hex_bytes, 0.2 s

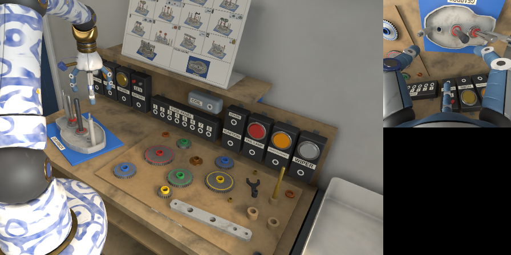R -317 485 938, -1 100 1, -28 -1 96, 114, tips 0 -66 147, 56 32 147, -56 33 146. Base. Camera 685, 4 55 84, 100 -7 0

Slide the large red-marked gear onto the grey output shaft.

6686B79007FC7FE832315800800800800800800800800800800800800
